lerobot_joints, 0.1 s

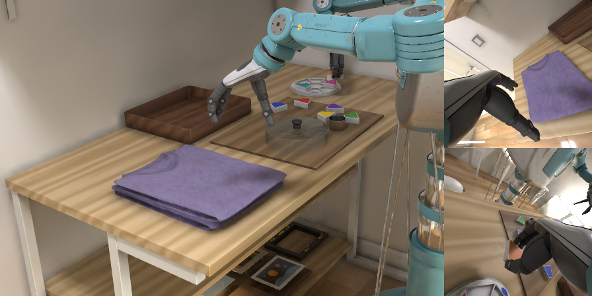R joints 39 60 -43 71 102 -93 -113, 374 -414 98, -1 0 -100, -40 92 0, 36, tips 15 18 124, 21 69 125, 4 69 126. L joints 20 85 -25 123 57 -56 43, 430 390 233, 0 0 -100, -100 0 0, 96, tips 15 12 123, 21 -106 124, 4 -106 125. Torso joints 386. Base. Camera 55 1531 698, 32 -86 -40, -94 -33 -4
{"right_j1.pos": 39.1, "right_j2.pos": 59.6, "right_j3.pos": -43.4, "right_j4.pos": 71.2, "right_j5.pos": 102.1, "right_j6.pos": -93.3, "right_j7.pos": -113.0, "right_grip.pos": 37, "right_thumb_x.pos": 14.8, "right_thumb_y.pos": 18.2, "right_thumb_z.pos": 124.3, "right_index_x.pos": 21.0, "right_index_y.pos": 68.7, "right_index_z.pos": 125.1, "right_middle_x.pos": 4.4, "right_middle_y.pos": 68.8, "right_middle_z.pos": 125.9, "left_j1.pos": 20.2, "left_j2.pos": 85.0, "left_j3.pos": -24.9, "left_j4.pos": 122.7, "left_j5.pos": 56.7, "left_j6.pos": -56.1, "left_j7.pos": 43.3, "left_grip.pos": 100, "left_thumb_x.pos": 15.2, "left_thumb_y.pos": 12.0, "left_thumb_z.pos": 123.1, "left_index_x.pos": 21.2, "left_index_y.pos": -105.7, "left_index_z.pos": 124.2, "left_middle_x.pos": 4.1, "left_middle_y.pos": -106.2, "left_middle_z.pos": 125.3, "t1.pos": 385.8, "forward.pos": 0.0, "left.pos": 0.0, "turn_left.pos": 0.0}

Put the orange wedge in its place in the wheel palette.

{"right_j1.pos": 32.7, "right_j2.pos": 63.8, "right_j3.pos": -38.4, "right_j4.pos": 72.0, "right_j5.pos": 107.5, "right_j6.pos": -82.4, "right_j7.pos": -101.6, "right_grip.pos": 21, "right_thumb_x.pos": 16.2, "right_thumb_y.pos": 35.6, "right_thumb_z.pos": 121.3, "right_index_x.pos": 20.6, "right_index_y.pos": 58.9, "right_index_z.pos": 122.5, "right_middle_x.pos": 4.1, "right_middle_y.pos": 61.6, "right_middle_z.pos": 123.4, "left_j1.pos": 20.2, "left_j2.pos": 85.0, "left_j3.pos": -24.9, "left_j4.pos": 122.7, "left_j5.pos": 56.7, "left_j6.pos": -56.1, "left_j7.pos": 43.3, "left_grip.pos": 100, "left_thumb_x.pos": 15.2, "left_thumb_y.pos": 12.0, "left_thumb_z.pos": 123.1, "left_index_x.pos": 21.2, "left_index_y.pos": -105.7, "left_index_z.pos": 124.2, "left_middle_x.pos": 4.1, "left_middle_y.pos": -106.2, "left_middle_z.pos": 125.3, "t1.pos": 385.8, "forward.pos": 0.1, "left.pos": 0.2, "turn_left.pos": 0.0}
